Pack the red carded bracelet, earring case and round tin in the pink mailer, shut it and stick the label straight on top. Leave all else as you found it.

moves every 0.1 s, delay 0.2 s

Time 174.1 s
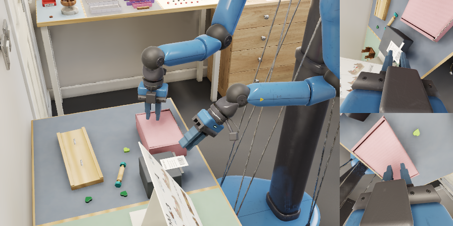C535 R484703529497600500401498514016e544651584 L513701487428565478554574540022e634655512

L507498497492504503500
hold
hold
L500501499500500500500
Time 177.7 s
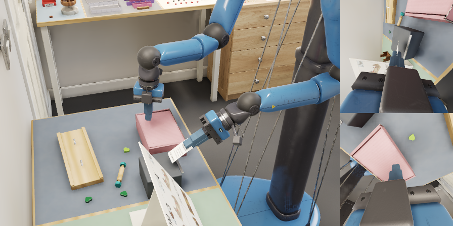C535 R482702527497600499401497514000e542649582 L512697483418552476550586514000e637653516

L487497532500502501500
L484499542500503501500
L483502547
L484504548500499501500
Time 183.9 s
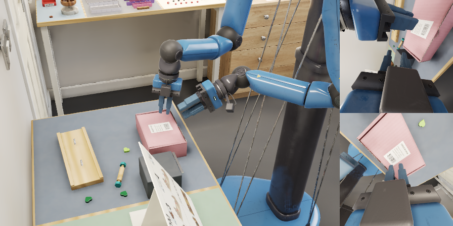C535 R495699536488599496402489515022e556657594 L510689517413543474541591512035e629655493

R498496502
hold
hold
R500500500
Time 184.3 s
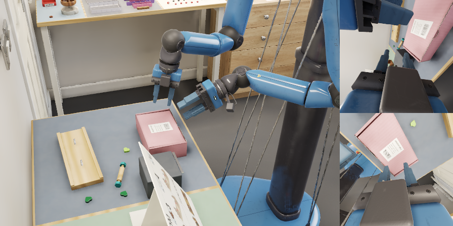C535 R493694539484599495402485515040e557657596 L510689518413543474541591512041e629655493

hold
L501500500
L502500500
hold
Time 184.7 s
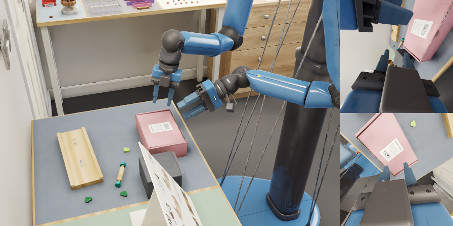C535 R493694539484599495402485515040e557657596 L510689518413542474541591512041e629655493

hold
hold
hold
hold
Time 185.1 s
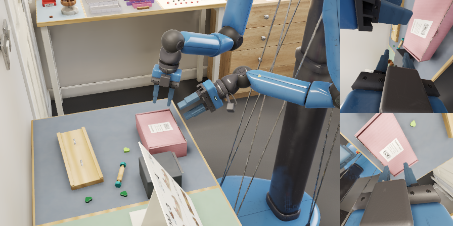C535 R493694538484599495402485515040e557657596 L510689518413543474541591512041e630655493

hold
hold
hold
hold
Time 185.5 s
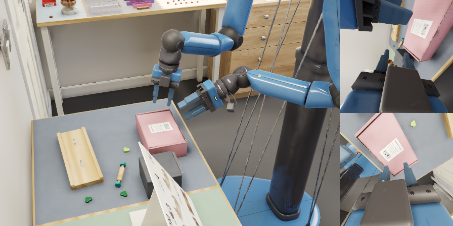C535 R493694539484599495402485515040e557657596 L510689518413543474541591512041e630655493

hold
hold
hold
hold
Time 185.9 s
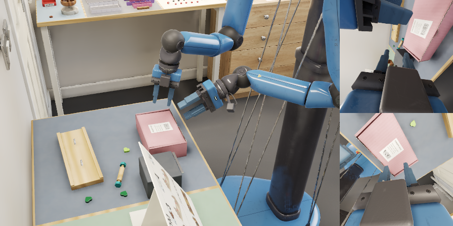C535 R493694538484599495402485515040e557657596 L510689518413543474541591512041e630655493

done
